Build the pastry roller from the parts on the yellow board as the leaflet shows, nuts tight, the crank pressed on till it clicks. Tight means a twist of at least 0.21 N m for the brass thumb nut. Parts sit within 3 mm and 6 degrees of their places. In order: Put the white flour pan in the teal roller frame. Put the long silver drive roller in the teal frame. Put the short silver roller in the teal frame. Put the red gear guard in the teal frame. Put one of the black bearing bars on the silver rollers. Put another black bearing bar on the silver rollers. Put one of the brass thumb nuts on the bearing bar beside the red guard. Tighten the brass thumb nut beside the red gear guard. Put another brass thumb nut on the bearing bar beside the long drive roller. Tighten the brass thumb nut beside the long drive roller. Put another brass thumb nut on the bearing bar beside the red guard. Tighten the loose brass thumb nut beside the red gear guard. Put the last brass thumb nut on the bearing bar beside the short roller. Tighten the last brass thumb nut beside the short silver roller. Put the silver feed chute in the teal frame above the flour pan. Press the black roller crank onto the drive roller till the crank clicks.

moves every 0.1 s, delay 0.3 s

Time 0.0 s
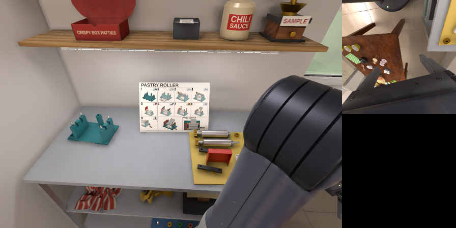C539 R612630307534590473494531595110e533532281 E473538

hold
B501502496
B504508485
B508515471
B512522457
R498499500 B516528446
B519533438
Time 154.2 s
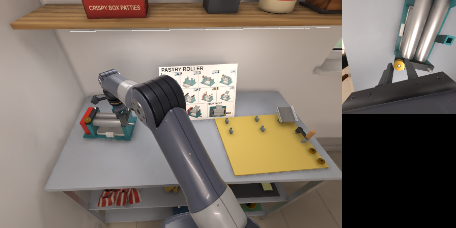C547 R443649378500600500440500580033e492561315 E497546

R501499499500448500500
R501499499500461500500
R501499500500481500500
hold
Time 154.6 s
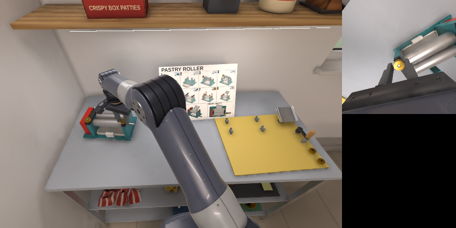C547 R443649378500600500401500514033e492561315 E497546

R501499499
R501499499500501500467
hold
hold
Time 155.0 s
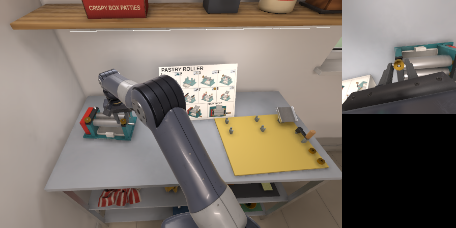C547 R443649378501600500401500488033e492561315 E497546

hold
R501499499501512500500
R501499499501534500500
R501499499500550501500
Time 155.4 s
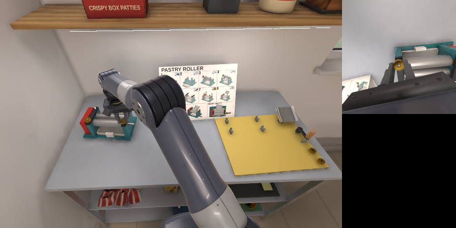C547 R443649378501600500401501488025e491561315 E497546

R501499499500554501500
R501499499500555501500
R501499499500555501500
R501499499500555501500
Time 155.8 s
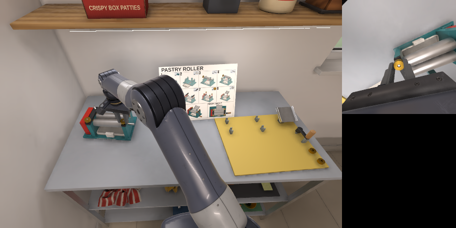C547 R443649378501600500409501542025e492561315 E497546

R501499499500554501500
R501499499501556501500
R501499499501555501500
R501499499500555500500
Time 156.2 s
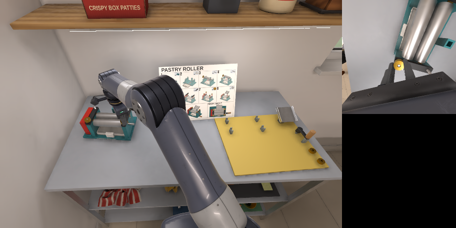C547 R443649378501600500470501595025e492561315 E497546

R501499499500555500500
R501499499500555500500
R501498499500555500500
R501498499500555500500
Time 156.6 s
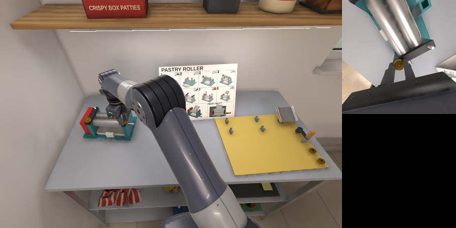C547 R443649378501600500551500586025e492561315 E497546

R501498499500555500500
R501498499500554500500
R501498499500554500500
R501498499500556500500
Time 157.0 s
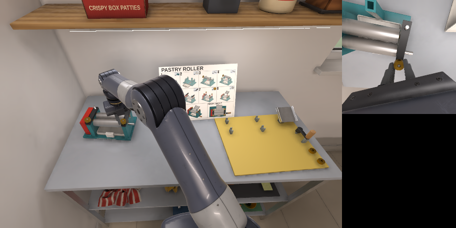C547 R443650378501600500598499520025e492561315 E497546

R501498499500555500500
R501498499500555500500
R501498499500555500500
R501498499501555500500
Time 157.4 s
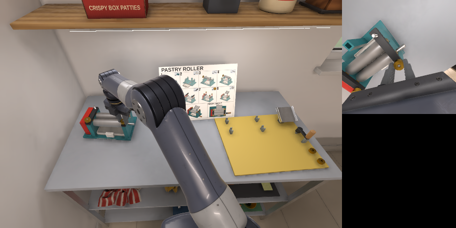C547 R443650378501600500580499441025e492561315 E497546

R501498499500554500500
R501498499500555500500
R501498499501556500500
R501498499501543500500
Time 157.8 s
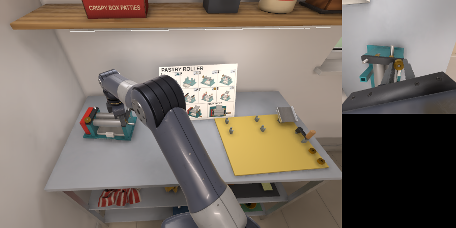C547 R443650378501600500511500401025e492561315 E497546

R501498499500520500500
hold
hold
R501498499501500500510
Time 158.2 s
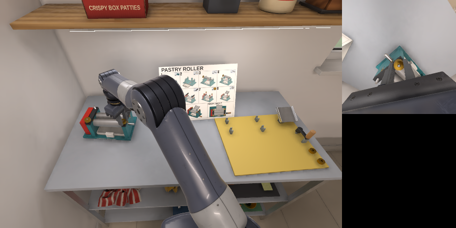C547 R443650378501600500445500417025e492561315 E497546

R501498499501500500508
hold
hold
R501499499500496500500
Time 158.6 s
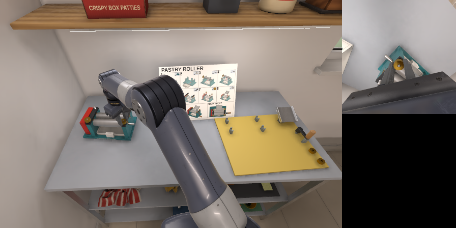C547 R443649378500600500443501418034e492561315 E497546

R501499499500478500500
R501499499500459500500
R501499499500450500500
R502499499500449500500
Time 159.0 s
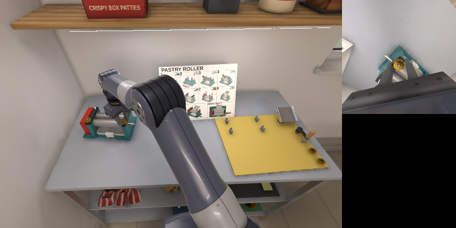C547 R443649378501600500449501414033e492561315 E497546

R502499499500448500500
R501499499500449500500
R501499499500448500500
R501499499500448500500
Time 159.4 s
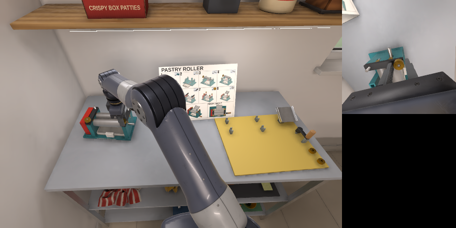C547 R443649378500600500521500402033e492561315 E497546

R501499499500448499500
R501499499500449499500
R501499499500449500500
R501499499500448500500
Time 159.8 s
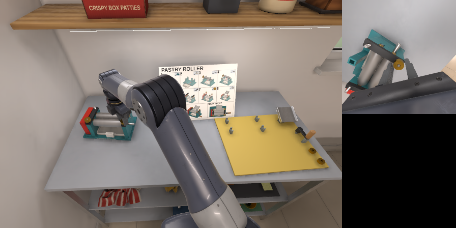C547 R443649378500600500584500446033e492561315 E497546

R501499499500448500500
R501499499500449500500
R501499500500448500500
R501499500500448500500
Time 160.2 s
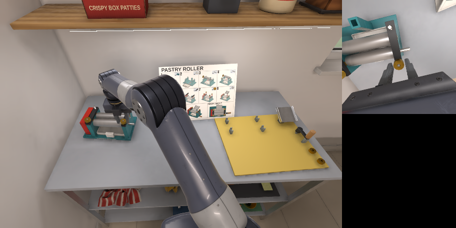C547 R443649378501600500598499521033e492561315 E497546

R501499499500448500500
R501499499500448500500
R501499499500448500500
R501499499501449500500
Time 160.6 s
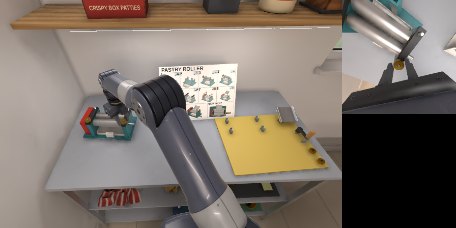C547 R443649378500600500554500584033e492561315 E497546

R501499499501449500500
R501499499500449500500
R501499499500449500500
R501499499500449500500
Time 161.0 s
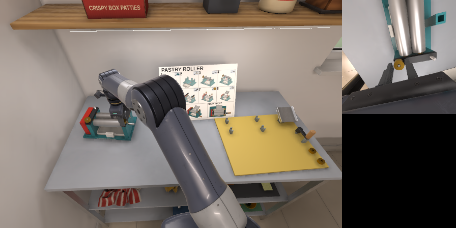C547 R443649378500600500478500598033e492561315 E497546

R501499499500448500500
R501499499501448500500
R501499499501448500500
R501499499500452500500
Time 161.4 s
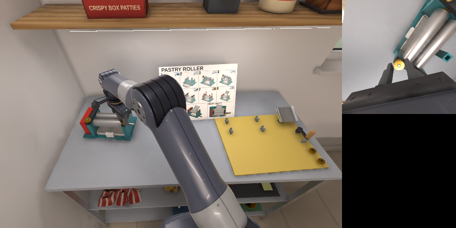C547 R443649378500600500416500554033e492561315 E497546

R501499499500471500500
R501499500500490500500
hold
R501499499500500500467
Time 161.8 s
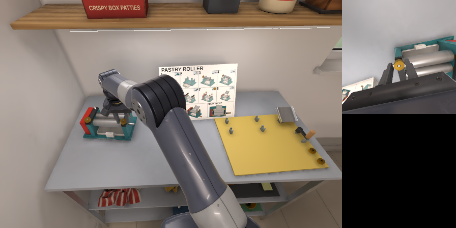C547 R443649378500600500401500485033e492561315 E497546

hold
hold
hold
R501499499500504500500
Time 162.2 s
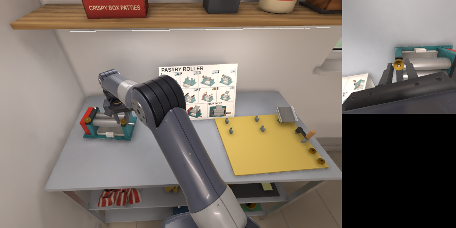C547 R443649378500600500402500481026e492561315 E497546

R501499499500523500500
R501499499500543500500
R501499499500552500500
R501499499500553500500
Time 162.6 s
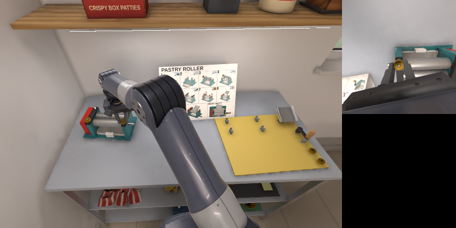C547 R443649378500600500401500488025e492561315 E497546

R501499499500554500500
R501499499500553500500
R501499499500554500500
R501499499500553500500
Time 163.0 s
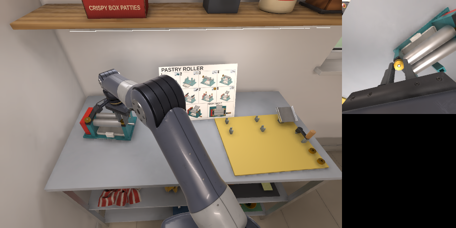C547 R443649378501600500420501561025e492561315 E497546

R501499499500554500500
R501499499501554500500
R501498499501553500500
R501498499500553500500
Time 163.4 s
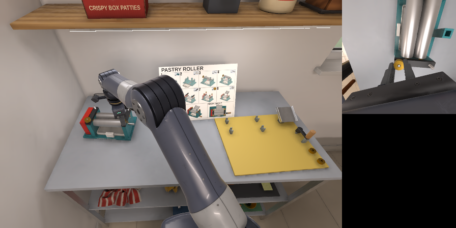C547 R443649378501600500490500599025e491561315 E497546

R501498499501554500500
R501498499501554500500
R501498499500554500500
R501498499500553500500
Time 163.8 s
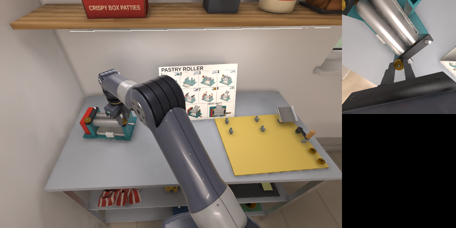C547 R443650378501600500565500576025e491561315 E497546

R501498499501553500500
R501498499501554500500
R501498499500553501500
R501498499500553501500
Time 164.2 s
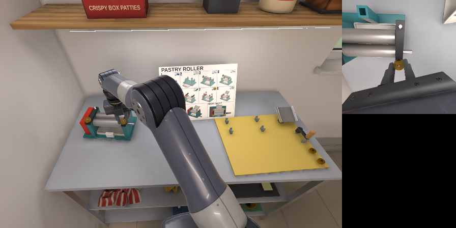C547 R443650378501600500600499505025e491561315 E497546

R501498499500554501500
R501498499500554501500
R501498499501554501500
R501498499501551500500
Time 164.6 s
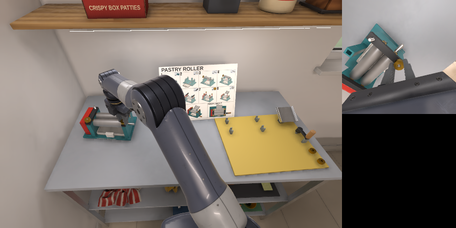C547 R443650378501600500579499439025e492561315 E497546

R501498499500533500500
hold
hold
hold
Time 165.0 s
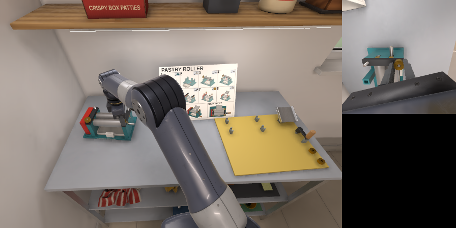C547 R443650378501600500508500400027e491561315 E497546

R501498499500502500510
hold
hold
hold
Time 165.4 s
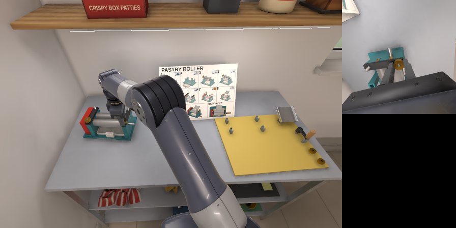C547 R443650378501600500504500400026e492561315 E497546

R501495499
R501486499
R505478498501498500500
R512476497501496500500
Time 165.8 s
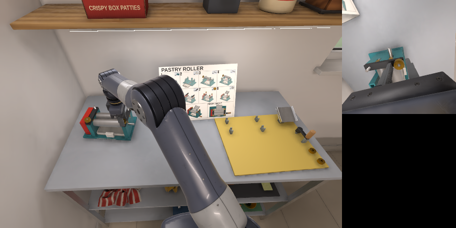C547 R443649378501600500502500400036e492561315 E497546

R525479495500494500510
R540484493499491500500
R550490491500490500500
R554494490500490500500
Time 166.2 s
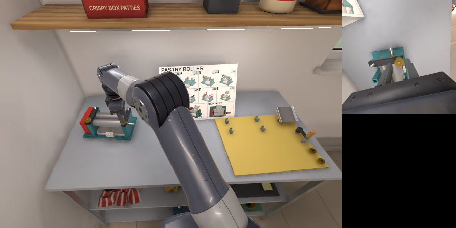C547 R447641377501600501506501400036e496555312 E497546

R554497490500490500500
R554499491500490500500
R554500491500490500500
R554501490500490499500
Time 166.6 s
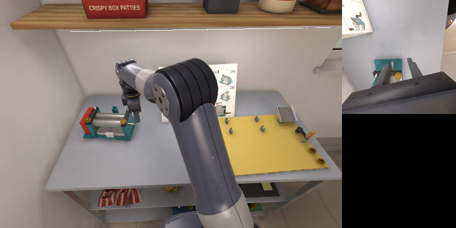C547 R468637374500600500521500402046e509544306 E497546

R555502490500490499500
R554503491500490500500
R554503491500489500500
R553504490500489499500
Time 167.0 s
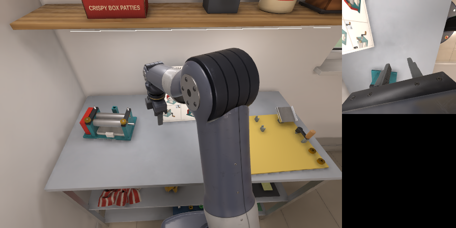C547 R491637370500600500536500407046e520538299 E497546

R554504491500489499500
R553505491500490499500
R554505491500490499500
R554505491500489499500
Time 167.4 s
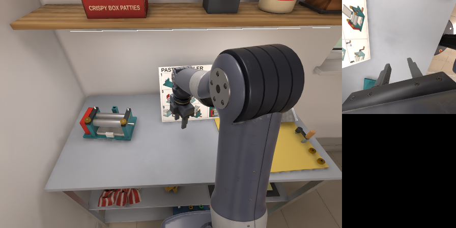C547 R514639366500600500551501414046e529535295 E497546

R553506491500489499500
R553506491500489499500
R554506491500489500500
R553507491500489500500
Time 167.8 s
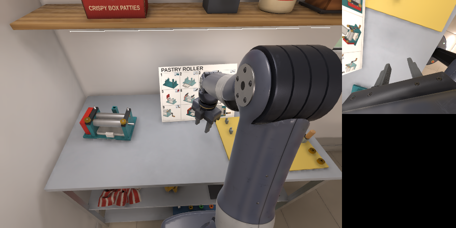C547 R538642362500600500564501423046e537534293 E497546

R553508491500489499500
R553507491500489499500
R554507491500489499500
R554508491500489499500
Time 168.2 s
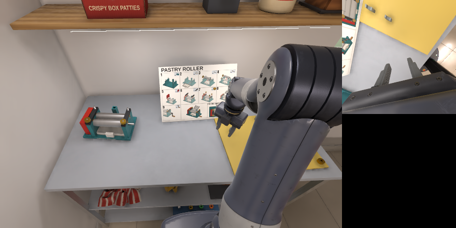C547 R561645358499600500576501435046e545534293 E497546

R554508491500489499500
R553508492500489499500
R552509492500489499500
R553509491500489499500
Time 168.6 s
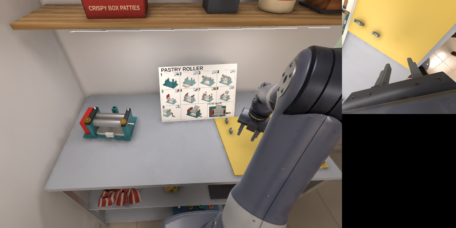C547 R584648353499600500586501449046e555537296 E497546

R553509491500489499500
R552509492500489499500
R553510491500490499500
R553510491500490499500
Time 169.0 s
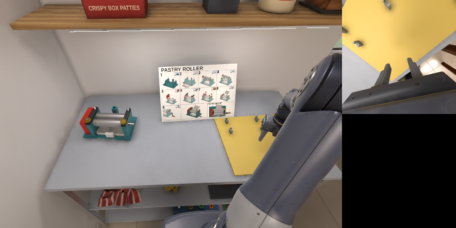C547 R605652350499600500593501462046e564541297 E497546

R552511491500490499500
R551511492500490499500
R552512491500490499500
R551512491500490499500
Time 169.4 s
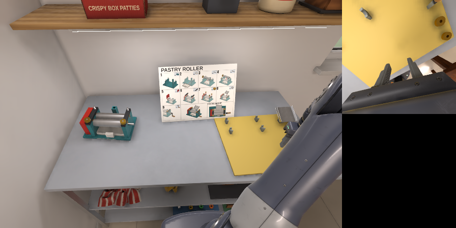C547 R628656346499600500598501478046e577549299 E497546

R549513491500490500500
R548515492500490500500
R539515494500492499500
R526514495500493499500
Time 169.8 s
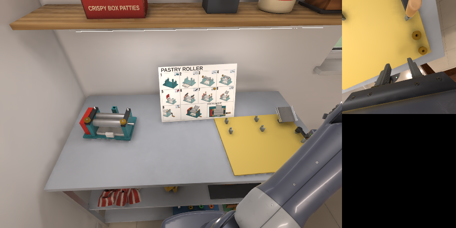C547 R653663342499600500600501495046e595564300 E497546

R513509497500495499500
R504504499
R500500500
hold
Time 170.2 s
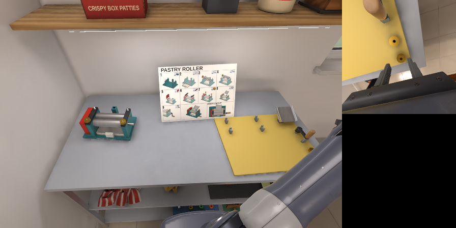C547 R668669339499600500600501507046e602574300 E497546

hold
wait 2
R497500500
hold
hold
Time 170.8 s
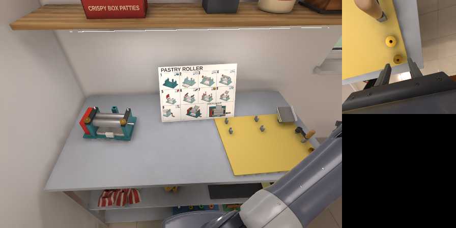C547 R669670339499600500600501508046e603575301 E497546

R499499500
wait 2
R499504501
R499511502
R500515502
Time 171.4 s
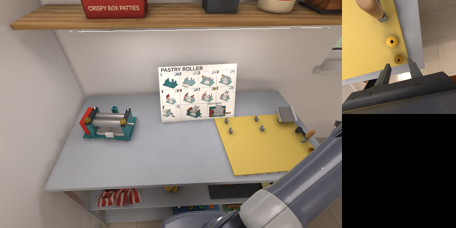C547 R668670340499600500600501508046e603575301 E497546

R500514500
R499509499
hold
R499500500
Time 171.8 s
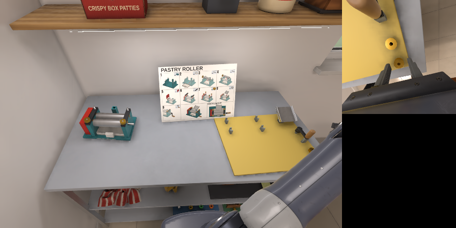C547 R669676340499600500600501508046e604578302 E497546

R499499500500500500460
R499499500500500500460
R499500499500500500460
R499500499500500499467
